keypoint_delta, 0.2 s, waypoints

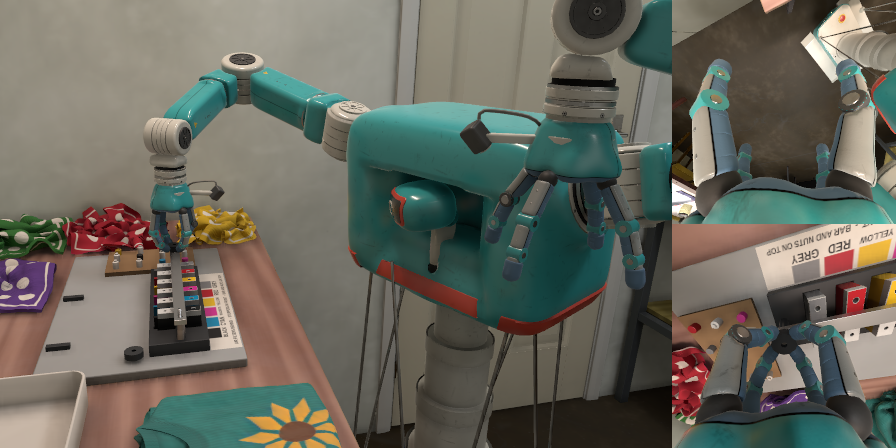R -308 398 1098, 0 100 0, -67 0 -74, 21, tips 0 -17 122, 17 0 122, 0 18 123, -17 0 122. L 216 187 524, 0 100 -1, -64 1 77, 126, tips 0 73 123, 73 0 123, 0 -73 123, -73 0 123. Base. Camera 488, 1 30 95, 100 -3 0

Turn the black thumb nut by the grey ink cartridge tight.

R499499500498501478504500520t500515492i478500487m500476486r522500487 L500500500
